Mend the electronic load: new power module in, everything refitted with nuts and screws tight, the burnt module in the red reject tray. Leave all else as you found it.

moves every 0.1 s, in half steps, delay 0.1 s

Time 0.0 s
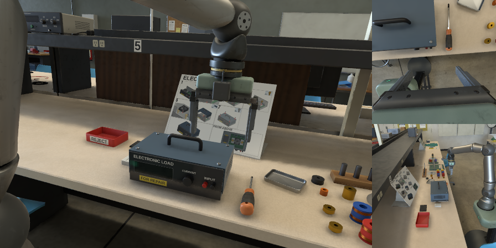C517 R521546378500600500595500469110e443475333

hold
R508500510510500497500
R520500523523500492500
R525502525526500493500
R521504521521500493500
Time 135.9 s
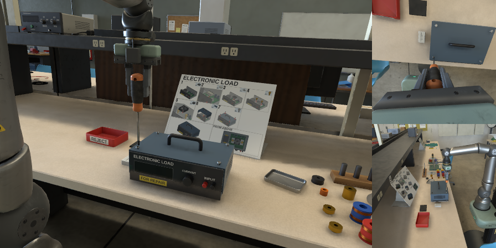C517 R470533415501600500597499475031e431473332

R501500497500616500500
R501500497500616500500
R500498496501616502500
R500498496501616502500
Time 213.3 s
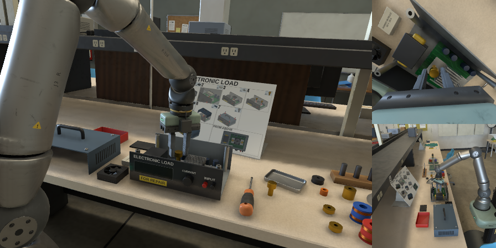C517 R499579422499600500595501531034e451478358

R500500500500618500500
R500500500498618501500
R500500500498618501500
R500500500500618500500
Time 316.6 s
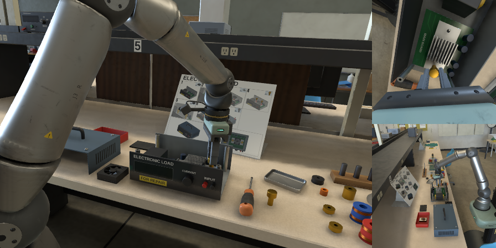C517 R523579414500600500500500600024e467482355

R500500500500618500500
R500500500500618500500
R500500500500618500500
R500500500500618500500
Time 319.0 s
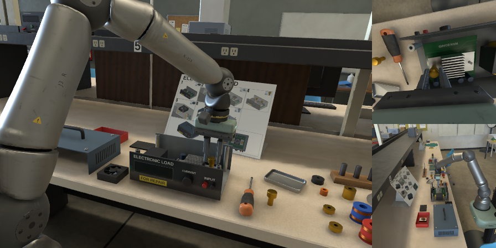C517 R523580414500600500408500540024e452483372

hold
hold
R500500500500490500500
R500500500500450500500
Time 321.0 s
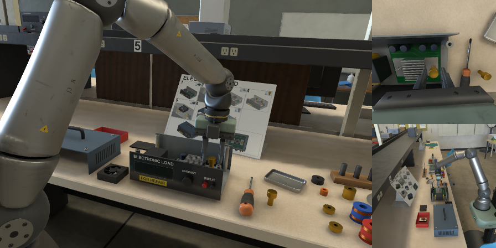C517 R523580414500600500599500484034e461482361

R502500499500382500500e515500482
R500500500500382500500
R500500500500382500500
R498500501500382500500
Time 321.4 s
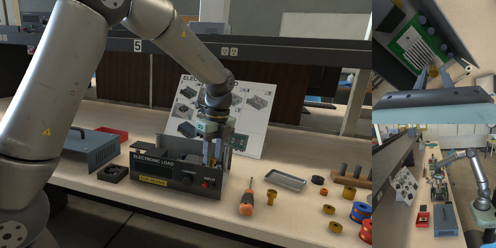C517 R524580414500600500574500567034e464482358

R500500500500382500500
R500500500500384500500
R500500500500392500500
R500500500500432500500
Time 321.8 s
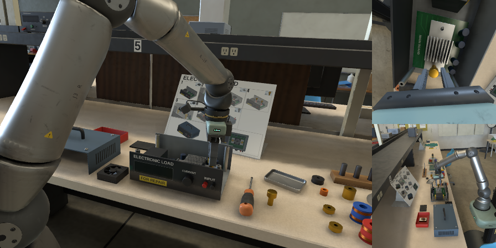C517 R523580414500600500494500600034e467482355

R502500499500476500466
R500500500
hold
hold
hold
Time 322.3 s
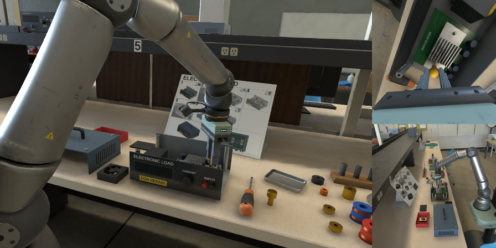C517 R524580414500600500475500597024e468483354

hold
R500500500500544500500
R500500500500586500500
R500500500500600500500
R500500500500602500500
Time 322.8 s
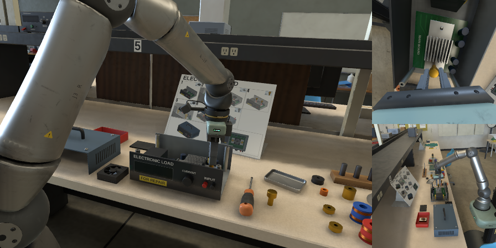C517 R524580414500600500516500599024e467482355

R500500500500604500500
R500500500500602500500
R500500500500602500500
R501500502500598500500
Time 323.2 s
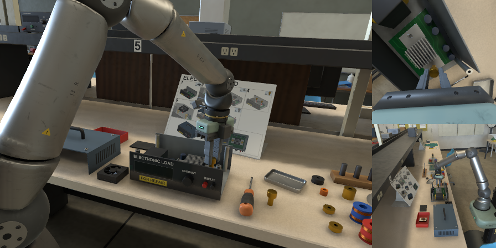C517 R523580414500600500581500559024e464482358

R501500502500574500500
R501500502500548500500
R501500502500536500500
R501500502500534500500
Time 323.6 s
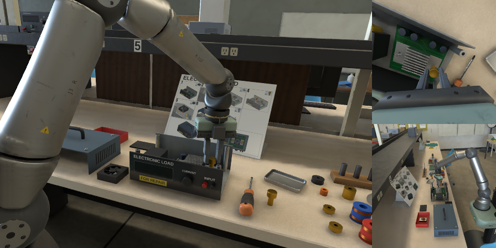C517 R523580414500600500599500512024e463482359

R501500502500534500500
R501500502500532500500
R501500502500532500500
R501500502500534500500
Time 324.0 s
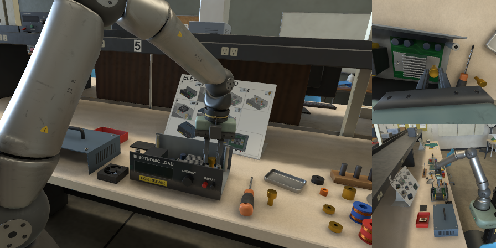C517 R523580414500600500599500486024e462482360

R501500502500534500500
R501500502500534500500
R503500501500534500500
R503500501500538500500
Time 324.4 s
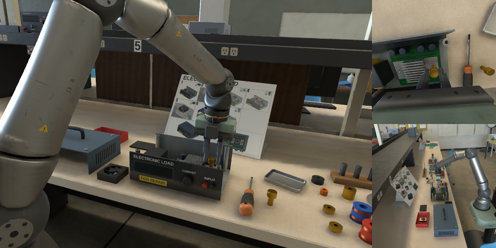C517 R523580414500600500592500461024e461482361

R503500501500562500500
R503500501499588498500
R503500501499600498500
R503500501499602498500
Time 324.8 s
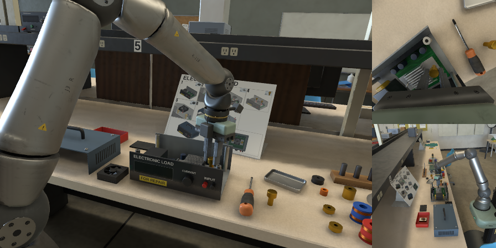C517 R523580414500600500559500419024e460482362

R503500501499602498500
R503500501499602498500
R504500500499602498500
R504500500499598498500
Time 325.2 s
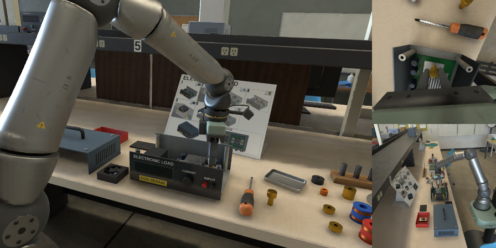C517 R523580414500600500486500401024e458482365

R503500498499574498500
R503500498500548500500
R503500498500538500500
R503500498499536498500
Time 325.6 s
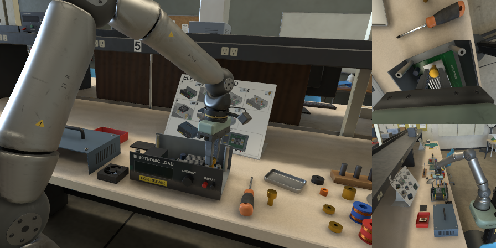C517 R523580414500600500440500420024e456482367

R502500499499536498500e502500499
R500500500500534500500
R500500500500498500500
hold
